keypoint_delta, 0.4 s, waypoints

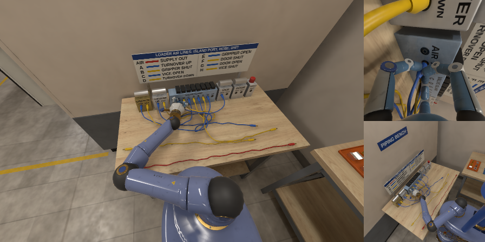R -19 647 669, 10 31 95, 47 -85 23, 5, tips 0 -14 134, 3 3 125, -12 9 135. Base. Head -12 52. Camera 710, 0 79 62, 100 0 0

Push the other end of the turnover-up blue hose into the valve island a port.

R501501499496500500500493502t500498500i501501500m498501500 B500500500 E500496
